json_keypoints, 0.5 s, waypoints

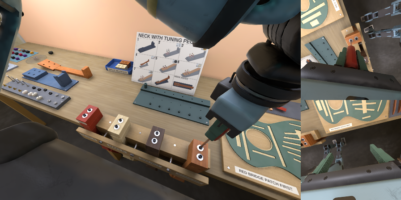R 291 -365 302, 0 0 -100, 0 -100 0, 110. L 345 -73 221, 0 1 -100, -82 57 1, 26. Base. Head 20 48. Camera 189 27 447, 63 23 -74, 34 -94 0
{"right": {"points": [290.8, -365.1, 422.1, 291.0, -300.1, 302.1, 291.0, -430.1, 302.1]}, "left": {"points": [345.5, -74.5, 340.6, 326.0, -60.0, 220.8, 363.8, -86.6, 220.4]}, "base": [0.0, 0.0, 0.000], "head": [0.350, 0.839]}

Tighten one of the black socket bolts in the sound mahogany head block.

{"right": {"points": [290.8, -365.1, 422.3, 291.0, -300.2, 302.3, 291.1, -430.2, 302.3]}, "left": {"points": [345.4, -74.9, 336.6, 336.7, -67.8, 216.7, 353.0, -79.4, 216.5]}, "base": [0.0, -0.2, 0.000], "head": [0.349, 0.839]}
